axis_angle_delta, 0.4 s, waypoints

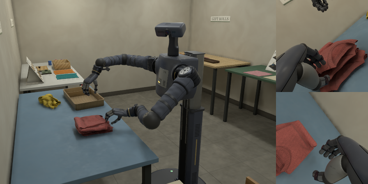R 537 -270 219, 0 0 -100, 90 43 0, 45, tips 15 17 124, 21 77 125, 4 77 125, -12 77 121, -28 79 109. L 457 -104 62, 59 -25 -77, -70 30 -64, 27, tips 15 -26 124, 21 -68 125, 4 -68 125, -13 -69 122, -28 -72 109. Base. Camera 818 1359 724, -34 -89 -30, -93 36 -1

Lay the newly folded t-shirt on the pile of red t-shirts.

right position: 0.1 0.0 0.0; gripper: 4.5; thumb: 0.0 0.0 -0.1; index: 0.0 0.0 0.0; middle: 0.0 -0.1 0.0; ring: 0.0 -0.1 0.0; little: 0.0 0.0 0.0
left position: 0.9 -0.4 0.0; rotation: 0.84 0.49 -0.21 0.2; gripper: 2.3; thumb: 0.0 0.1 0.0; index: 0.0 0.4 0.0; middle: 0.0 0.5 0.0; ring: 0.0 0.5 0.0; little: 0.1 0.5 0.0
base: 0.0 0.0 0.0
